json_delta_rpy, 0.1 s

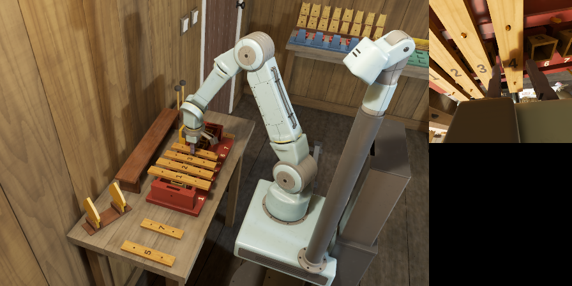R 457 -83 123, 0 1 -100, 4 -100 -1, 40. Base. Camera 59 870 979, 24 -75 -62, -94 -35 5

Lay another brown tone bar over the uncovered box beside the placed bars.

{"arm": {"position": {"x": -0.9, "y": 15.3, "z": 11.4}}}
